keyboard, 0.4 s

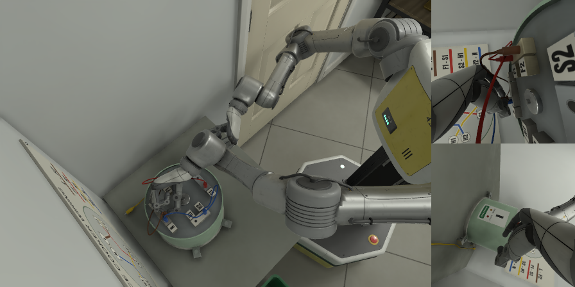R -44 941 462, -87 38 -31, 33 0 -94, 13, tips 16 30 122, 18 72 124, 7 47 80, -11 43 71. L -163 890 218, -8 55 -83, 100 7 -4, 0, tips 18 -40 122, 19 -61 124, 7 -47 71, -11 -45 64. Base. Camera 1820, -2 90 45, 100 2 0

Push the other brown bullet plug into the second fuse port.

R> x1 L> s2
